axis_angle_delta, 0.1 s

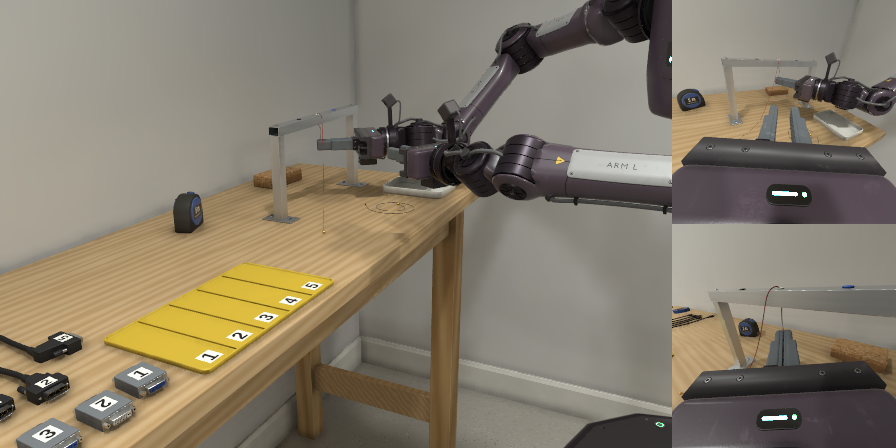R 634 -457 122, 99 -17 0, -17 -99 0, 0. L 555 -212 145, 26 -97 -4, -97 -26 0, 17. Camera 968 863 384, -25 -92 -31, -96 27 -3

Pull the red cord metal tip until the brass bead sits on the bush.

right position: -1.7 0.8 -0.7; rotation: 0.12 0.11 0.99 0.5
left position: 0.1 -0.8 -0.5; rotation: -0.94 -0.34 0.00 1.3
